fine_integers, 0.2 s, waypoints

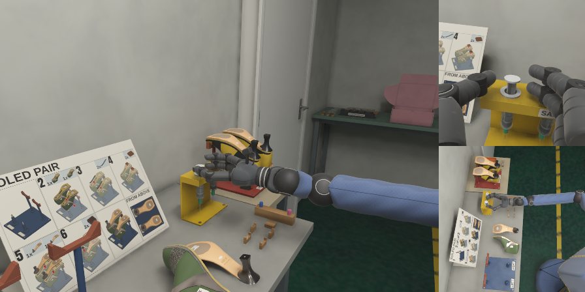R 929 298 1038, 55 83 0, 83 -55 5, 49, tips 0 -36 176, 15 35 178, -15 35 178. Base. Camera -11 377 1380, 95 -12 -28, -12 -99 2
92941,29796,103810,-16142,-9151,-16596,4918,0,-3642,17623,1517,3511,17824,-1517,3542,17807,0,0,0

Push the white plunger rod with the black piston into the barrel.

91704,27934,104810,-16175,-9255,-16600,4918,0,-3669,17626,1517,3552,17832,-1517,3493,17814,43,-22,-7
